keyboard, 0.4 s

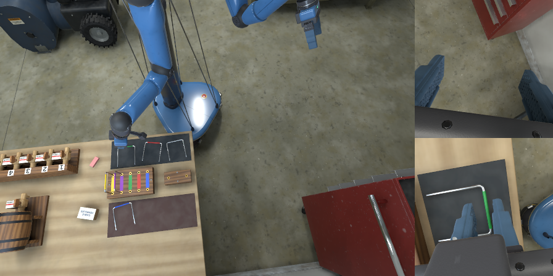R -393 908 313, -35 94 -5, -13 1 99, 24. L 416 613 641, 48 77 -42, -42 -21 -88, 94. Base. Camera 964, 0 94 35, 100 0 0

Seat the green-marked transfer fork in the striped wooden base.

R> a1 f20 w1
